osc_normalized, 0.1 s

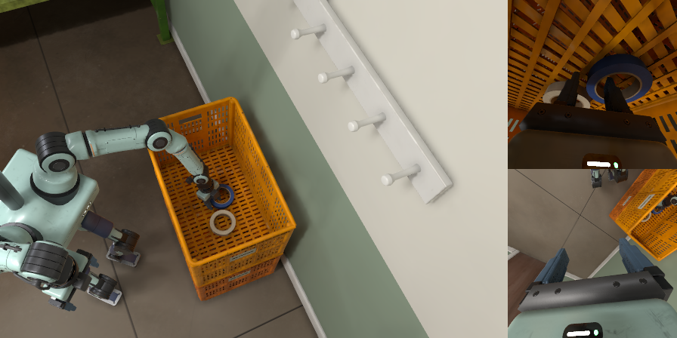R 286 -174 1182, 0 0 -100, 0 100 0, 94. L 368 392 414, 26 -8 -96, 29 96 0, 46. Camera 664 -239 2237, -9 42 -90, 94 35 6

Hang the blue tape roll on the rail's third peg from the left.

[0.000, 0.000, 0.000, 0.000, 0.000, 0.000, -1.00, 0.007, 0.002, -0.014, 0.000, 0.000, 0.000, 0.01]
